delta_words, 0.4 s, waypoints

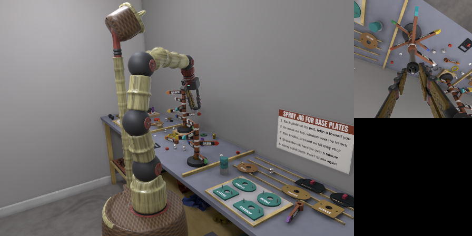R 93 384 1550, 18 93 32, -87 0 50, 31. Base. Camera 761, -1 28 96, 100 5 0

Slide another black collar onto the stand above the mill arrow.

R down 53 tipaway 0 close 6
